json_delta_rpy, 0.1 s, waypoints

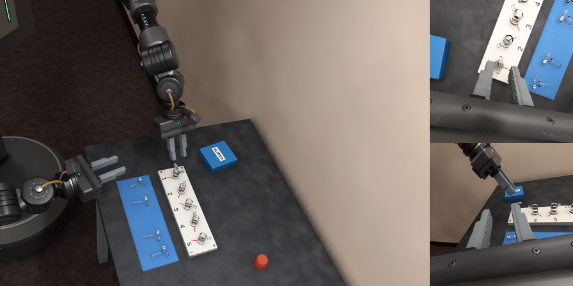R 619 -134 151, 49 86 -9, 87 -50 0, 30. L 731 15 114, 37 -27 -89, -58 -81 1, 24. Camera 936 -696 1041, -10 65 -75, 90 38 21

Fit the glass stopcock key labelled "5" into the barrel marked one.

{"right": {"position": {"x": -0.5, "y": 0.0, "z": 0.2}, "rotation": {"roll": 0.0, "pitch": 0.0, "yaw": -0.5}}, "left": {"position": {"x": -14.0, "y": 10.1, "z": 41.4}, "rotation": {"roll": 0.6, "pitch": 0.2, "yaw": -0.1}}}
